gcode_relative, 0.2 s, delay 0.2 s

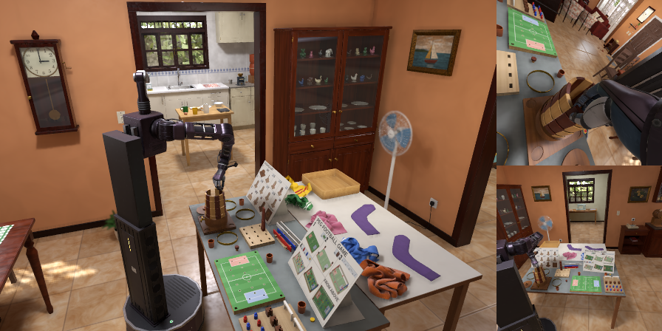R 367 -232 230, 3 -6 -100, -98 -19 -2, 3, tips 15 34 104, 18 51 104, 3 49 102, -9 34 56, -18 33 50. Base. Camera -905 -1555 1127, 70 61 -38, 65 -76 -2

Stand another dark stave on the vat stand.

G91 G1 X-0.1 Y-0.1 Z-4.3 A0.0 B0.0 C0.0 S0.0
